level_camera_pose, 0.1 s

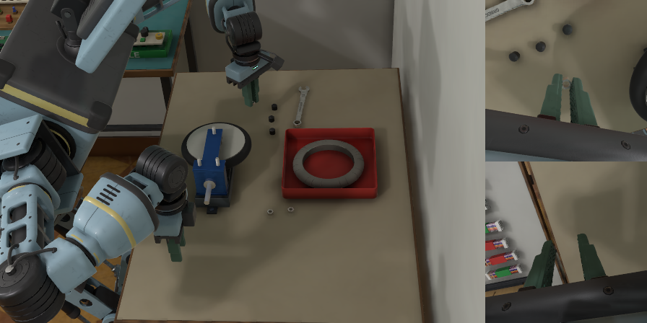R -225 1155 1064, 0 100 0, 10 0 99, 30. L -83 1231 1626, 1 100 -1, -69 0 -73, 12. Base. Camera 1322, -6 66 75, 100 9 0
R444789516500600500510500599030 L479808657501600499431500427012 B500500500

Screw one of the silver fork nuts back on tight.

L478796654500600500464500407000
